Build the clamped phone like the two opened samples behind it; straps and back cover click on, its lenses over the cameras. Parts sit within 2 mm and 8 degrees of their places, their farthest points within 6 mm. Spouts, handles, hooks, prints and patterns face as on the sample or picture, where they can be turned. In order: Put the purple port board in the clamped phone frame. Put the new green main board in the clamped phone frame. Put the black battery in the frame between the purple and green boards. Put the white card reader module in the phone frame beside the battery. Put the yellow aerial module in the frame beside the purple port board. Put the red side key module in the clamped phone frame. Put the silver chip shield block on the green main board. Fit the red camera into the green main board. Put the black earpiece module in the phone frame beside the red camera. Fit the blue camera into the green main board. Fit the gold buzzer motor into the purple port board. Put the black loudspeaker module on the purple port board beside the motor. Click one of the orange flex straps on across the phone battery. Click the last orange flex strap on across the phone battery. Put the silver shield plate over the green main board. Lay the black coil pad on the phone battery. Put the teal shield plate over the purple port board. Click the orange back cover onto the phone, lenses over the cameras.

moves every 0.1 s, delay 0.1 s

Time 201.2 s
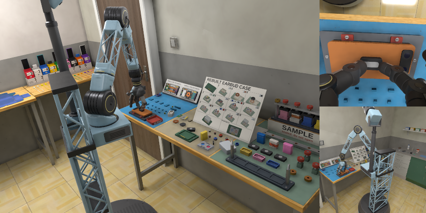C524 R443697700500600501437500578020t500477676i530595676m500520679r470595676e438529640

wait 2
R500505500
R500506500
R500508499
R500510499
R500511499
R500511500
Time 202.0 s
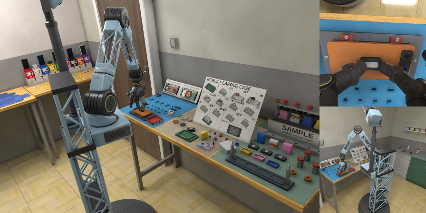C524 R443697700500600501437500578020t500477676i530595676m500520678r470595676e437529640

R500512500
hold
hold
R501506499
R501502499
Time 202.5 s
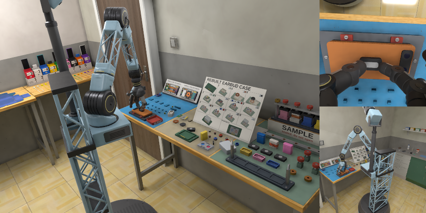C524 R443697700501600500437500578020t500477676i530595676m500520677r470595676e437529641

R500501499t500506498i500508496m500492497r500508496
Rt500502499i500519490m500498499r500517491
R500499500t500498500i500523486m500502500r500522487
R500495500i500520486m500503500r500520487
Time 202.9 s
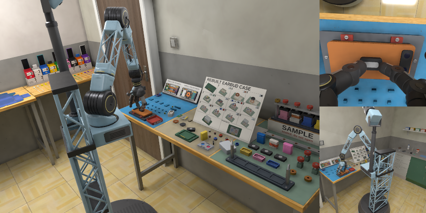C524 R443697700500600501437500578020t500477676i530602673m500520678r470602673e438529640

R500485499t500494500i500512490m500507500r500515489
R500474498t500492500i500510492m500509500r500509492e493486483
R499467496t500489500i500509492m500510500
R498464494i500505496m500508500r500503497
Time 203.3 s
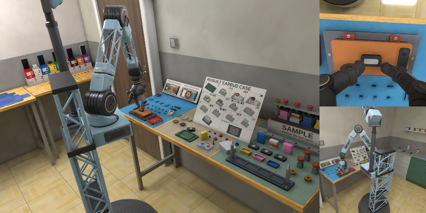C524 R443692700500600501437500578030t500473676i530620662m500526678r470622659e436526636

R498466492i500502498r500503497
R498469492r500503497
R498479494r500503497
R499488496i500502498r500503497
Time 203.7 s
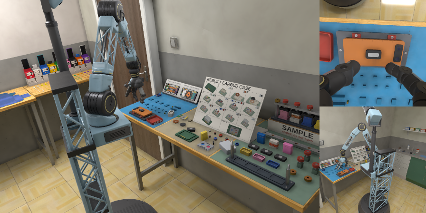C524 R442678697500600501437499578046t500465676i530623658m500534678r470620661e433518625

Ri500503497r500503497
hold
Rr500506495
Rr500507494
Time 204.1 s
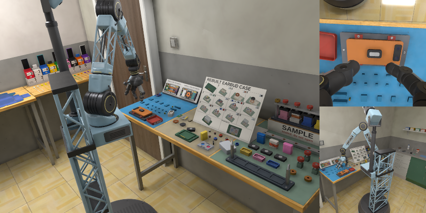C524 R442675696500600501437500578046t500464676i530622659m500534678r470618663e432517622

hold
hold
hold
hold
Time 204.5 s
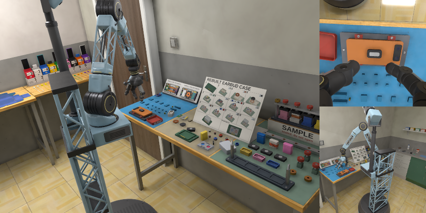C524 R442675696500600501437500578046t500464676i530622659m500534678r470624657e432517622

hold
hold
hold
hold
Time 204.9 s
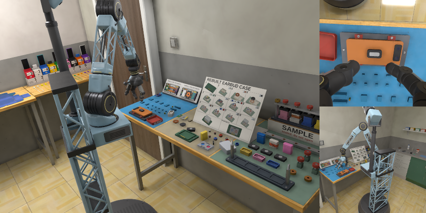C524 R442675696500600501437500578046t500464676i530622659m500534678r470625657e432517622

hold
hold
hold
hold
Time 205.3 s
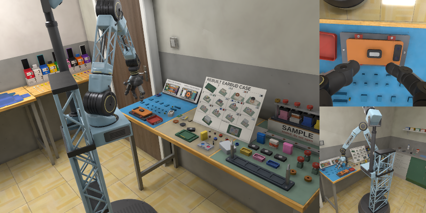C524 R442675696500600501437500578046t500464676i530622659m500534678r470625657e432517622

done
